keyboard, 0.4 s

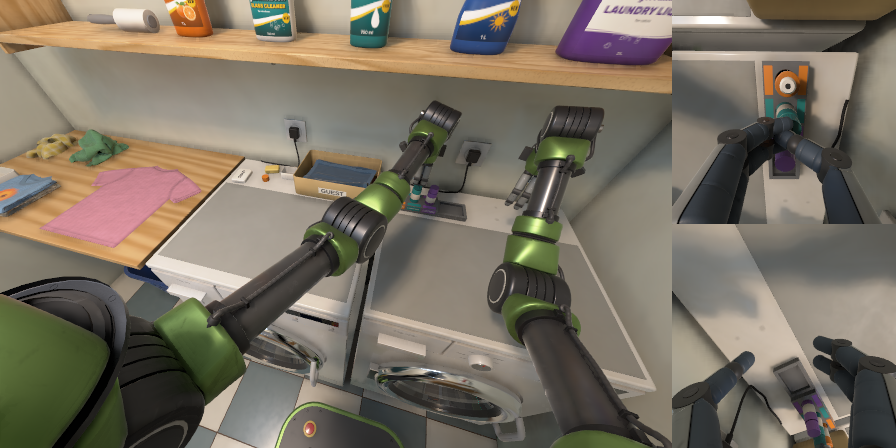R 507 444 529, 0 100 0, -62 0 -79, 64, tips 0 -41 145, 12 40 146, -12 39 146. L 266 477 636, 0 100 0, 34 0 94, 0, tips 0 -3 140, 12 1 143, -12 2 143. Base. Camera 583, 0 73 69, 100 0 0

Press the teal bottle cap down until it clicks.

L> f7
